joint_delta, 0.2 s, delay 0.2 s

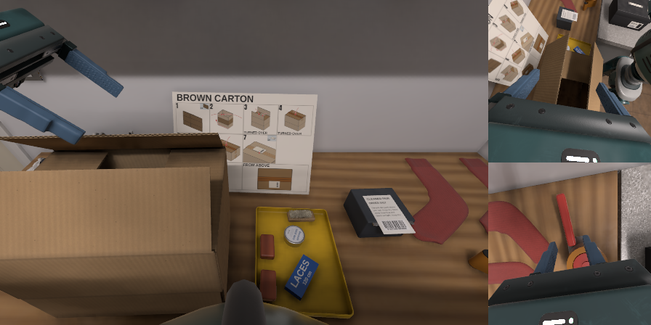R joints 76 91 -91 68 80 -68 -114, 332 -739 116, 4 -30 -95, -100 -10 -1, 49. L joints 122 70 -96 109 139 -79 -45, 384 199 403, 2 -67 -74, -100 -2 -1, 110. Torso joints 482. Base. Head 0 42. Camera 113 0 547, 74 0 -67, 0 -100 0

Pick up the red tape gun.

R450476467478529578502500 B500500500
